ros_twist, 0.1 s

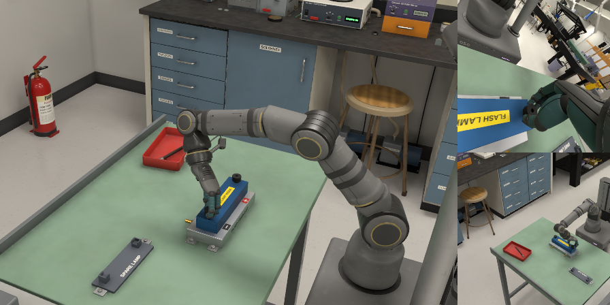R 455 79 86, 0 0 -100, -71 71 0, 17, tips 12 25 104, 18 55 105, 3 55 105. Base. Camera 43 1015 842, 32 -80 -50, -92 -40 5

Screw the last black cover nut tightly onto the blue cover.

twist: {linear: {x: -0.008, y: 0.001, z: -0.001}, angular: {x: 0.00, y: 0.00, z: -1.95}}
gripper: {position: 0.002}
thumb: {thumb_x: 0.011, thumb_y: -0.003, thumb_z: 0.007}
index: {index_x: 0.000, index_y: 0.000, index_z: 0.000}
middle: {middle_x: 0.000, middle_y: 0.000, middle_z: 0.000}
cmd_vel: {linear: {x: 0.000, y: 0.000}, angular: {z: 0.00}}
